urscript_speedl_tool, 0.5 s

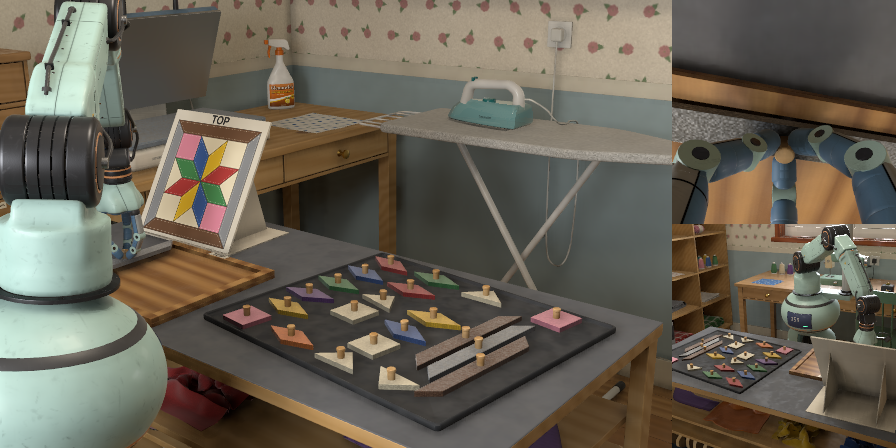R -442 591 1728, 1 100 1, 86 -2 51, 8, tips 0 -12 146, 11 6 146, -10 6 146. Base. Camera 1413, -1 30 95, 100 2 0

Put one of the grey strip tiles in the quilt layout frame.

speedl(in_tool([0.003, -0.002, 0.019, 0.00, 0.00, 0.00]), a=5)
rq_move(255)
set_thumb([0.000, 0.000, 0.000])
set_index([0.000, 0.000, 0.000])
set_middle([0.000, 0.000, 0.000])
set_base([0.000, 0.000, 0.000])
